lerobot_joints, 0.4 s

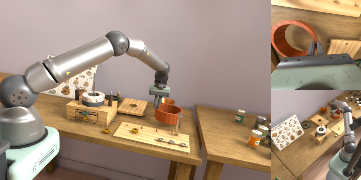R joints 47 58 16 60 -15 65 -42, 563 -429 94, 0 1 -100, -17 99 1, 9. Torso joints 517. Base. Camera -475 -470 499, 94 16 -30, 20 -98 10
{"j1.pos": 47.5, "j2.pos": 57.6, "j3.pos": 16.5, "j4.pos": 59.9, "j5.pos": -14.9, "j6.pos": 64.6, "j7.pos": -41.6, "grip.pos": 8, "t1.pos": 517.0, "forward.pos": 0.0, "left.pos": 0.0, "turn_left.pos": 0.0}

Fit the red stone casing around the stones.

{"j1.pos": 42.6, "j2.pos": 45.6, "j3.pos": 12.7, "j4.pos": 68.9, "j5.pos": -10.0, "j6.pos": 66.2, "j7.pos": -19.0, "grip.pos": 0, "t1.pos": 517.0, "forward.pos": 0.0, "left.pos": 0.0, "turn_left.pos": 0.0}
